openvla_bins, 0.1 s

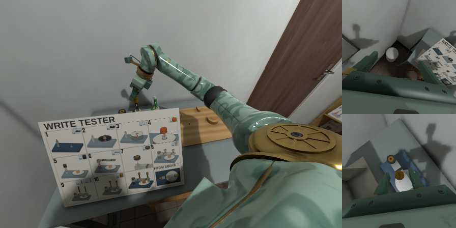R -178 -92 556, -52 59 62, 17 -64 75, 50. L -464 172 -61, -39 19 90, 78 -44 44, 110. Base. Head -43 41. Camera 500, 0 -76 -65

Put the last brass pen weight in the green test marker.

140 124 127 128 132 131 125 128 128 128 128 128 128 255 128 128 128 128 128
